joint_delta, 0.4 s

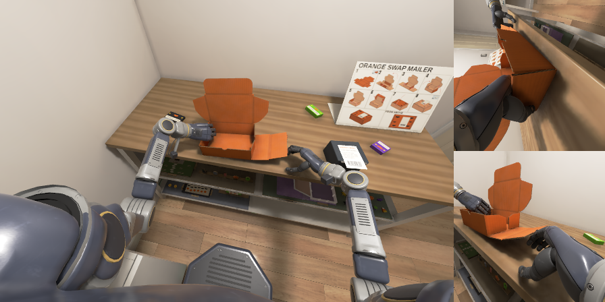R joints 66 26 -65 80 89 -55 -42, 532 -160 37, 14 65 -74, 84 32 44, 51, tips 15 14 125, 21 79 125, 4 79 125, -13 80 122, -27 82 109. L joints 38 32 -33 72 64 -66 -118, 616 214 29, 70 -2 -71, 0 100 -3, 4, tips 13 -38 123, 19 -57 125, 4 -57 125, -12 -56 121, -27 -56 109. Torso joints 562. Base. Head 12 53. Camera 106 15 615, 59 12 -80, 20 -98 0

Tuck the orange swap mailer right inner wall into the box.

R500500500501499500500499t500500500i500500501m500500500r500500500l500500500 L468543478504431465639509t499505500i497494500m500494500r500494500l500494500 B500500500
